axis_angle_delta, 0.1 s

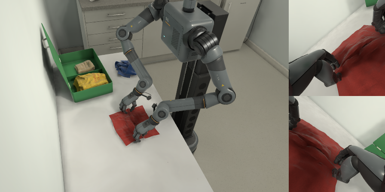R 405 66 14, 2 0 -100, 100 1 2, 19, tips 18 34 120, 25 67 123, 6 73 123, -15 72 121. L 401 277 15, 2 0 -100, -100 -1 -2, 19, tips 18 -34 121, 25 -67 124, 6 -71 123, -15 -71 121. Base. Camera 724 977 1106, -30 -65 -70, -93 38 5

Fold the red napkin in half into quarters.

right position: 0.0 0.0 -0.1; rotation: -0.78 -0.13 -0.61 0.1; gripper: 1.5; thumb: -0.1 0.0 0.1; index: -0.1 -0.2 0.0; middle: 0.0 -0.4 0.0; ring: 0.0 -0.5 0.0
left position: -0.1 0.0 -0.3; rotation: 0.39 0.90 0.18 0.1; gripper: 1.4; thumb: 0.0 0.0 0.1; index: -0.1 0.3 0.0; middle: 0.0 0.4 0.0; ring: 0.1 0.6 0.0
base: 0.0 0.0 0.0
